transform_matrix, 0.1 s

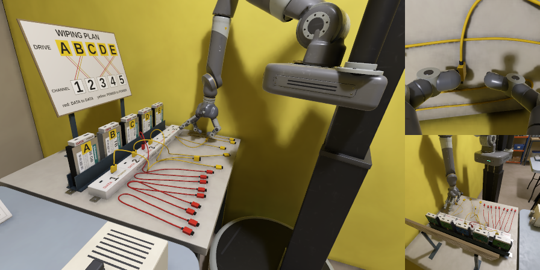R 494 -58 45, 6 1 -100, 98 19 6, 28, tips 0 -27 158, 30 125 157, 0 25 160, -30 124 157. Base. Camera -54 755 454, 52 -76 -39, -80 -59 8
matrix: -0.195 0.979 0.058 0.494 0.981 0.195 0.013 -0.058 0.002 0.060 -0.998 0.045; gripper: 0.028; thumb: 0.000 -0.027 0.158; index: 0.030 0.125 0.157; middle: 0.000 0.025 0.160; ring: -0.030 0.124 0.157
base: 0.000 0.000 0.000

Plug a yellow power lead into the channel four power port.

matrix: -0.229 0.972 0.058 0.480 0.973 0.229 0.015 -0.063 0.002 0.060 -0.998 0.042; gripper: 0.018; thumb: 0.000 -0.023 0.157; index: 0.030 0.123 0.159; middle: 0.000 0.020 0.158; ring: -0.030 0.122 0.159
